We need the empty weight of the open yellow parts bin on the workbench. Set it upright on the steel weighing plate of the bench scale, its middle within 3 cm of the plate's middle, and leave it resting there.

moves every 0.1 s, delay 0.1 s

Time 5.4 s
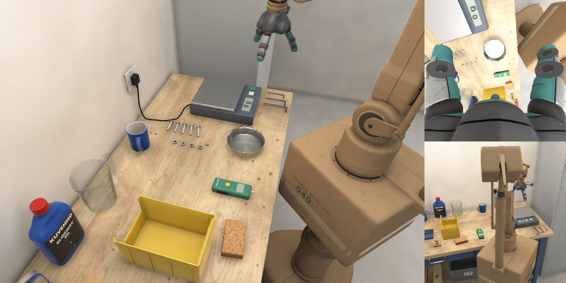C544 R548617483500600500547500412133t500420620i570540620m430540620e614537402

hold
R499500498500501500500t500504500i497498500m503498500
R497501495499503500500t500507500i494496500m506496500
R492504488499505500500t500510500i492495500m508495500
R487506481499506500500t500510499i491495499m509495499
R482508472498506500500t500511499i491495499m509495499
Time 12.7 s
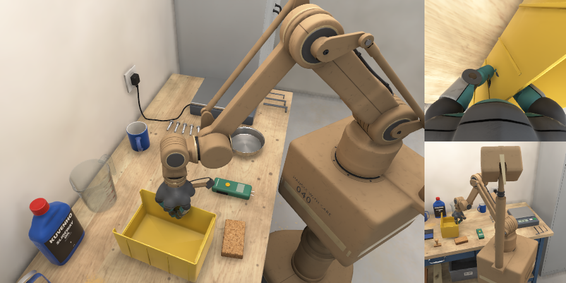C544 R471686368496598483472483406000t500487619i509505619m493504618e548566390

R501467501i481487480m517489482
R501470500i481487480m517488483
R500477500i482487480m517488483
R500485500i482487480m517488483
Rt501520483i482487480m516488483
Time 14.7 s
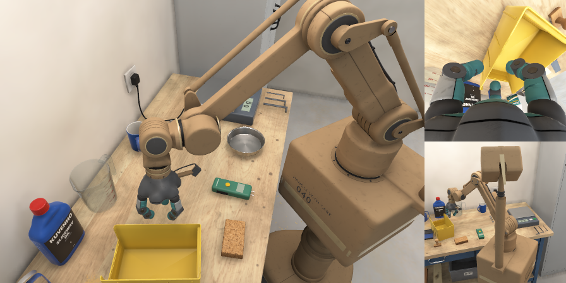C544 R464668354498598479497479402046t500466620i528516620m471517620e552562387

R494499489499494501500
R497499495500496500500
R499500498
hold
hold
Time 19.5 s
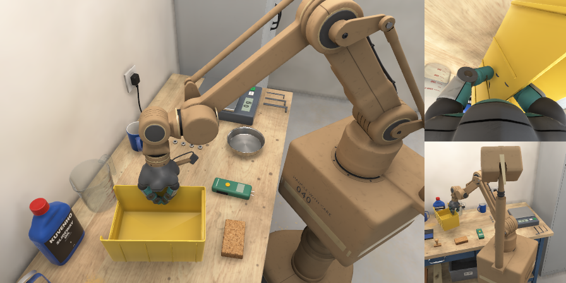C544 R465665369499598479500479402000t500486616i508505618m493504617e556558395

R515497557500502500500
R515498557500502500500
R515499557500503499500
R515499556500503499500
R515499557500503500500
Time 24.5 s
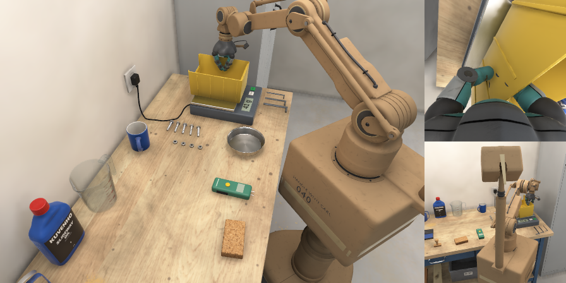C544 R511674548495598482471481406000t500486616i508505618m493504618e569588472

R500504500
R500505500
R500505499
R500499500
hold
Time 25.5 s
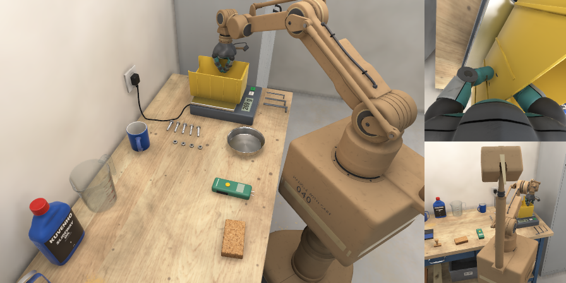C544 R511676549495598481471481406000t500486616i508504618m493504618e569590472

R500499499501501500500t500508493i486492485m513492486
R500499499t500493500i502501496m497502497
R500500498t500479504i521512503m479512503
Rt500477504i526515502m475515504
R500499499t500480503m479512503
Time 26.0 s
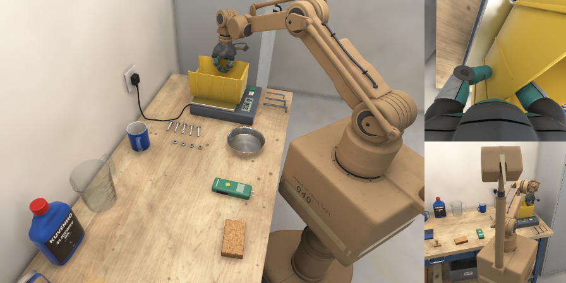C544 R511676548495598482470482406019t500475618i515509618m485509618e569589472

Ri515509501m484509501
R500497499i508505500
R500494500
R500488500
R501482500
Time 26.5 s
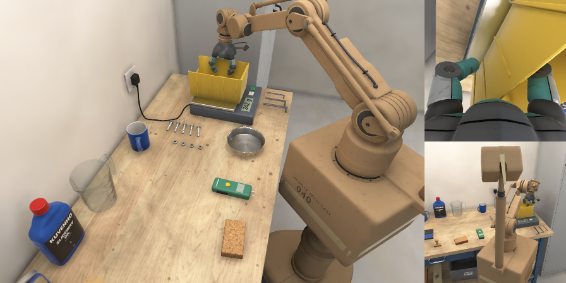C544 R511674548495598482470482406059t500460620i534520620m466520620e569587471

R501474499
R500467499
R500461500
R500456500
R501456500
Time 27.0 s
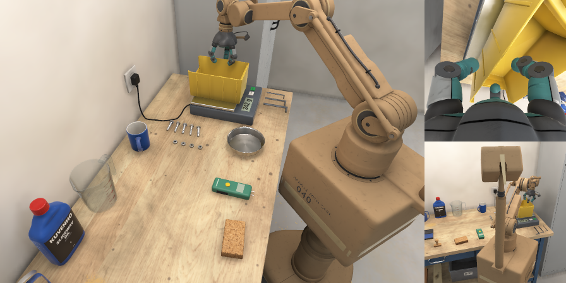C544 R511656548495598482470482406060t500459620i535520620m465520620e571581468

R500462499
R500473500
R500482500
R500490500
hold
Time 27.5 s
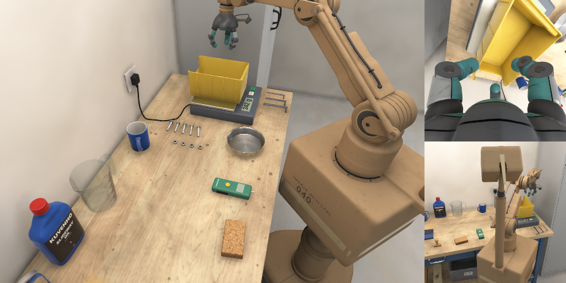C544 R511643548495598482470482406060t500459620i535520620m465520620e572578466

hold
hold
hold
hold
hold
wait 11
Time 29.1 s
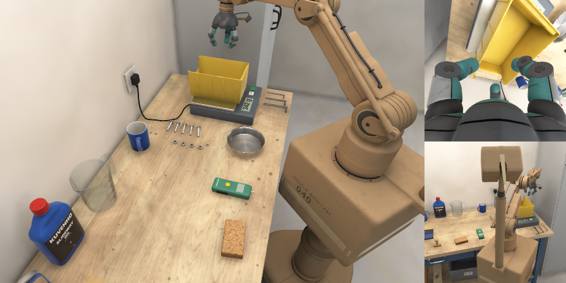C544 R511643548495598482470482406060t500459620i535520620m465520620e572578466

done
